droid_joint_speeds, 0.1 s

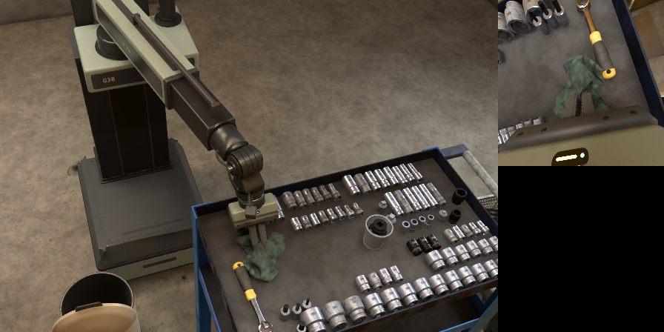R joints -14 165 0 -69 -161, 802 188 913, 34 9 -94, -6 -99 -12, 6. Torso joints 652. Camera 1470 -147 2063, -61 26 -75, 34 94 5

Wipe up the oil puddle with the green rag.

[-0.18, 0.061, -0.07, 0.00, 0.19, 0.95, 0.000]
